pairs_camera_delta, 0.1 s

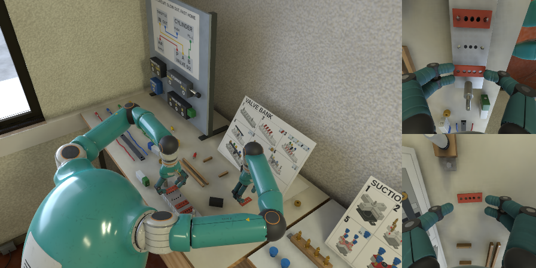R 187 250 1336, -1 80 60, -80 36 -49, 54, tips 0 -36 136, 12 35 137, -12 35 137. L -122 225 1344, -2 79 61, -82 34 -46, 48, tips 0 33 132, 12 -31 131, -12 -31 131. Base. Camera 1048, 1 -79 -61

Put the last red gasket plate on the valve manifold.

R: position x=+0 y=+0 z=+0 grip=-2 thumb thumb_x=+0 thumb_y=+2 thumb_z=+0 index index_x=+0 index_y=-2 index_z=+0 middle middle_x=+0 middle_y=-2 middle_z=+0 | L: position x=+0 y=+4 z=+3 grip=-15 thumb thumb_x=+0 thumb_y=-4 thumb_z=-1 index index_x=+0 index_y=+2 index_z=+0 middle middle_x=+0 middle_y=+2 middle_z=+0 | base forward=+0 left=+0 turn_left=+0.0
